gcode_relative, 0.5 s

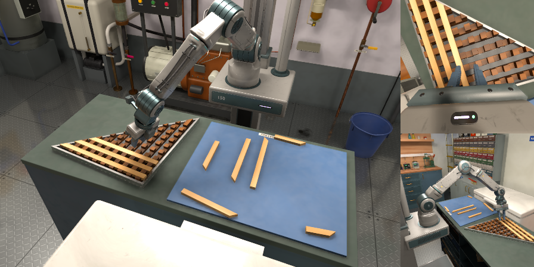R 591 -252 81, -13 -39 -91, -94 33 0, 30. Base. Camera 1286 243 791, -73 -27 -63, -35 94 0

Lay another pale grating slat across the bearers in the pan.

G91 G1 X-26.1 Y114.7 Z-0.9 A-0.3 B-0.1 C-18.1 S29.8
